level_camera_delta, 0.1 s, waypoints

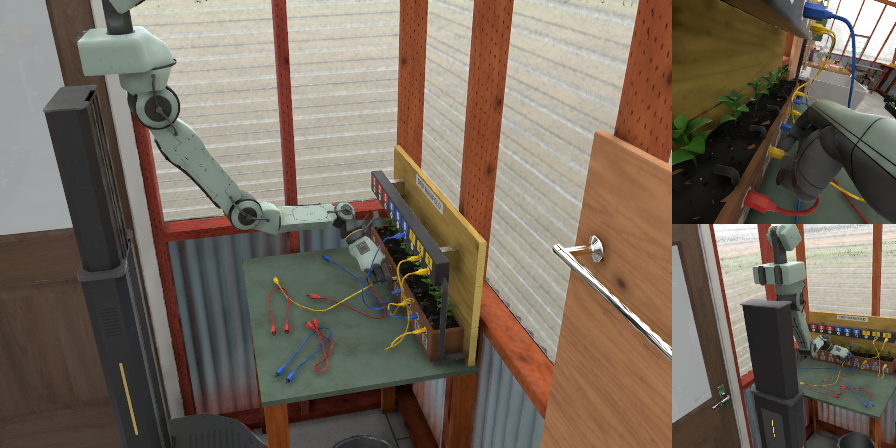R 144 1050 1665, 46 89 -3, 19 -13 -97, 0, tips 17 42 128, 24 68 131, 8 53 77, -13 50 69. Base. Camera 1121, -1 45 89, 100 2 0

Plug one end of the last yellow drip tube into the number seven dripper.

R502501501500499501500t509524486i505478486m500501499r500501498 B500500500
